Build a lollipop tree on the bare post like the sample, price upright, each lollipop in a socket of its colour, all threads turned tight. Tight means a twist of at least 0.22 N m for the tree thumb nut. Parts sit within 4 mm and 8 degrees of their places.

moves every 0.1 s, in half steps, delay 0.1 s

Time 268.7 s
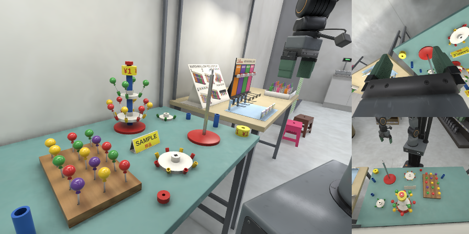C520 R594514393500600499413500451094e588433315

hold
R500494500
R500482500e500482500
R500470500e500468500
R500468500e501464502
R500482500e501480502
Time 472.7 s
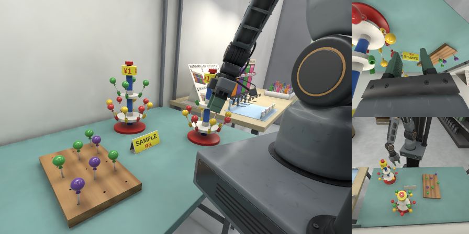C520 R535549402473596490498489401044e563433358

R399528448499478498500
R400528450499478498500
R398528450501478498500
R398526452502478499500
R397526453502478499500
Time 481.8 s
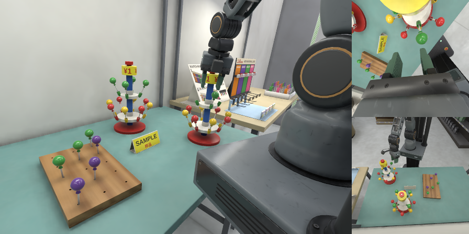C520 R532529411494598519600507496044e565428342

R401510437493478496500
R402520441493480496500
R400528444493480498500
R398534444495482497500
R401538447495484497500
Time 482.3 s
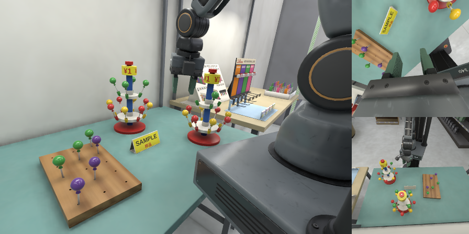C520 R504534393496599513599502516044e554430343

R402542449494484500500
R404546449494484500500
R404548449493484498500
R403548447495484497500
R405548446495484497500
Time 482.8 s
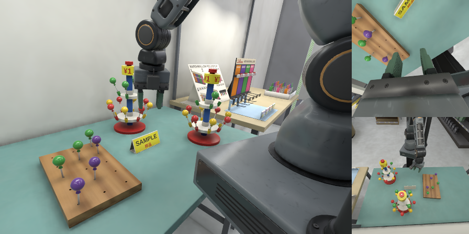C520 R482544381497600508596501528044e540436347

R407544446493484498500
R405542445493482498500
R404540443493482498500
R404538441495482497500
R404536441495482497500
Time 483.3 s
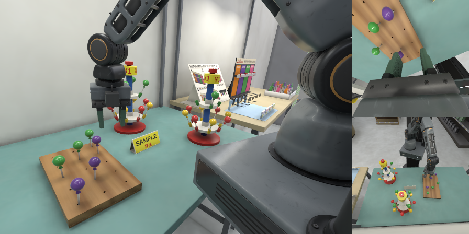C520 R458554367500600503591499542044e521448346

R406532442496482499500
R409532445496484501500
R419532453498486501500
R434532464498488501500
R458528476499492502500
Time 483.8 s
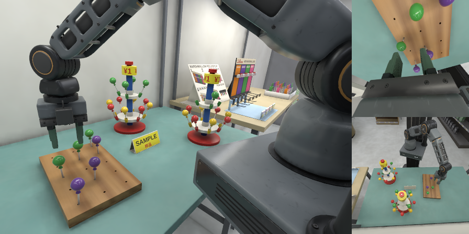C520 R434563352501600500583499556044e504468340

R476524488
R491514496
hold
hold
hold
R501512502505500497500
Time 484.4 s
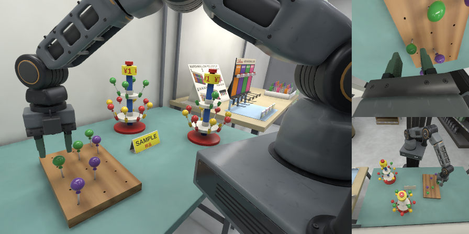C520 R431567351500600500582500557044e502471339

R502528501509500494500
R502540501507500494500
R502544501505500497500
R502536501
R502526499
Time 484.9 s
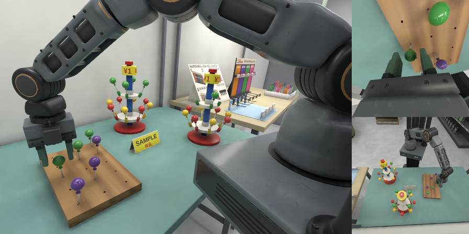C520 R431574351504600505582494557044e499477339

R500512500
hold
hold
hold
R501500502500500500478
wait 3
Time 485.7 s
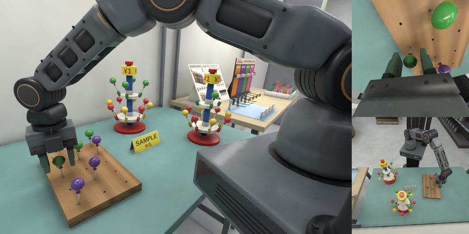C520 R431577351504600505582494557044e498479339

hold
hold
hold
hold
R499490498
R499472498
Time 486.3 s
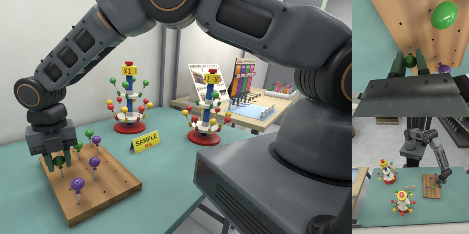C520 R431577351504600505582494557027e498479339

R506452507499500498500
R522436521501504496500
R542436541502508491500
R559446559501510489500
R570460570503512489500
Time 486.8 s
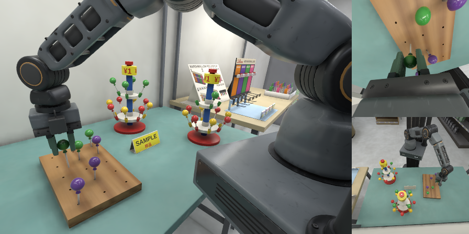C520 R435565355507600506583491555027e503470340

R574468576503514489500
R576470577504516491500
R575474580504516491500
R575474580504514491500
R576474577502514491500
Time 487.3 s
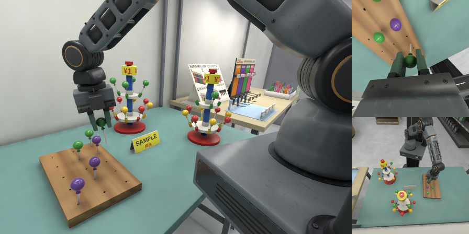C520 R454556374516599507588483543027e512459348

R576472577502514493500
R576472575504514493500
R575470573504514491500
R577468571502514491500
R577466571502512491500
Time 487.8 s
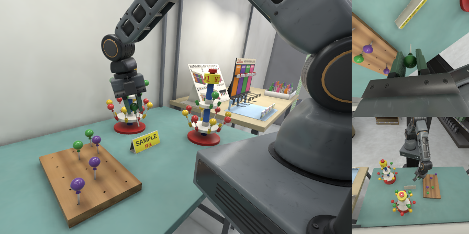C520 R474549394523597507592476531027e522452356

R577464571504512491500
R575464571504512491500
R577462571504512493500
R576464569504512493500
R577464571504514493500
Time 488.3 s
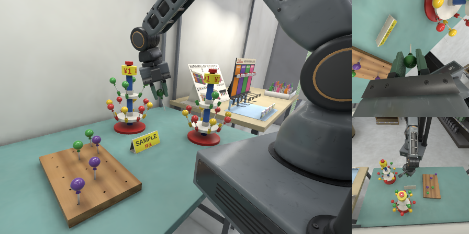C520 R493540412531595506593469520027e532447363

R575466571504514491500
R575470571504514493500
R568480563504512493500
R562490554505510495500
R545500538503508495500
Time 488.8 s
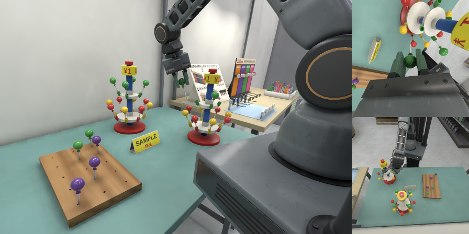C520 R513532430537593505592463508027e540446369

R529506523
R515508510502502499500
hold
R502502499
R500500500
